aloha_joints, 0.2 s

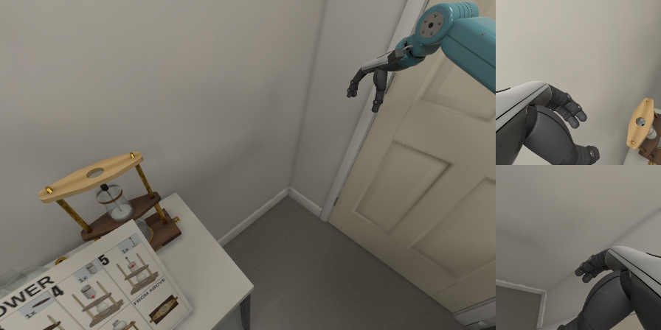R joints 103 60 -77 63 83 -70 3, 612 -493 395, 0 0 -100, 100 0 0, 86, tips 15 -4 124, 24 97 126, 6 97 125. L joints 138 45 -68 77 87 -115 32, 450 307 684, 0 0 -100, -100 0 0, 38, tips 15 -20 124, 24 -73 125, 7 -74 125. Torso joints 309. Base. Head -15 42. Camera 150 -25 651, 72 -19 -67, -26 -97 0
[2.413, 0.789, -1.186, 1.351, 1.525, -2.011, 0.562, 0.40, 0.015, -0.020, 0.124, 0.024, -0.073, 0.125, 0.007, -0.074, 0.125, 1.800, 1.046, -1.351, 1.097, 1.444, -1.225, 0.048, 0.89, 0.015, -0.004, 0.124, 0.024, 0.097, 0.126, 0.006, 0.097, 0.125, 0.309, 0.000, 0.000, 0.000, -0.260, 0.731]

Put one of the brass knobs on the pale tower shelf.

[2.413, 0.783, -1.186, 1.350, 1.524, -2.010, 0.566, 0.40, 0.015, -0.020, 0.124, 0.024, -0.074, 0.125, 0.007, -0.074, 0.125, 1.798, 1.043, -1.351, 1.086, 1.446, -1.223, 0.040, 0.90, 0.015, -0.004, 0.124, 0.024, 0.098, 0.125, 0.006, 0.097, 0.125, 0.309, -0.001, 0.002, 0.002, -0.257, 0.730]
